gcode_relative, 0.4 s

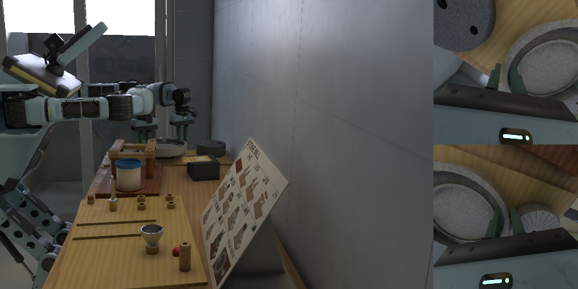R 478 88 876, -1 0 -100, -86 -52 1, 22. L 650 187 881, 1 1 -100, -87 -49 -1, 22. Base. Camera 572 -1799 1358, 12 96 -24, 99 -12 3

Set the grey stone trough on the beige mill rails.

T1 G91 G1 X0.2 Y0.0 Z-5.1
T2 G91 G1 X0.2 Y0.0 Z-8.3
